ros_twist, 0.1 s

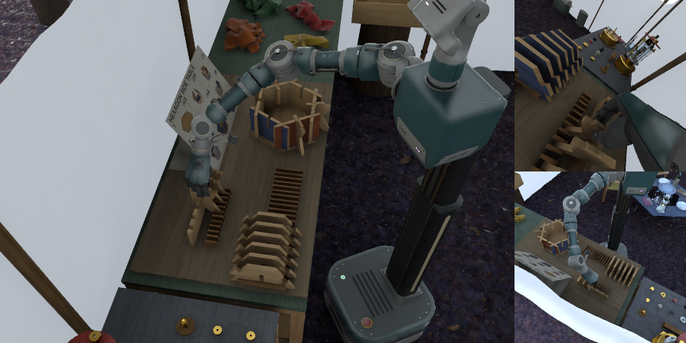R 627 -268 944, 0 -1 -100, 50 87 0, 9, tips 15 35 125, 24 58 126, 7 58 126, -10 40 66, -21 39 60. Base. Camera 739 680 2191, -18 -60 -78, -94 34 -4

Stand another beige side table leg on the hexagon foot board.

twist: {linear: {x: 0.000, y: 0.000, z: 0.000}, angular: {x: 0.00, y: 0.00, z: 0.00}}
gripper: {position: 0.000}
thumb: {thumb_x: 0.001, thumb_y: 0.027, thumb_z: -0.018}
index: {index_x: -0.002, index_y: -0.025, index_z: -0.006}
middle: {middle_x: 0.001, middle_y: -0.015, middle_z: -0.008}
ring: {ring_x: 0.000, ring_y: 0.000, ring_z: 0.000}
little: {little_x: 0.009, little_y: 0.000, little_z: -0.002}
cmd_vel: {linear: {x: 0.000, y: 0.000}, angular: {z: 0.00}}
